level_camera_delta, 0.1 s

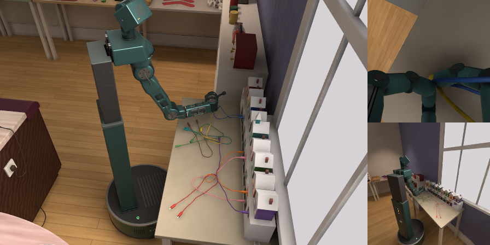R 206 1273 1589, 4 80 60, -5 60 -80, 1, tips 0 0 130, 13 8 136, -10 6 139. Base. Camera 1309, 1 67 74, 100 -2 0

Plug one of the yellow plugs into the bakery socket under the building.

R499518487497498500499t500499501i483490491m515491487 B500500500
